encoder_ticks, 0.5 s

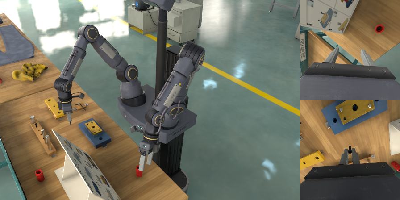R joints -1 33 3 99 -28 53 45, 477 -204 134, 0 -1 -100, 39 92 -1, 11. L joints -26 5 -45 126 -43 24 125, 398 363 181, 38 18 -91, -84 -33 -42, 70. Torso joints 577. Base. Camera 911 948 1087, -55 -60 -58, -75 66 2
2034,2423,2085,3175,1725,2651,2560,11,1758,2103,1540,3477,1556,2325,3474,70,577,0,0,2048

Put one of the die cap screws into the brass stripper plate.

1933,2360,2177,3341,1687,2639,2572,0,1759,2105,1540,3477,1557,2322,3473,70,578,0,0,2048
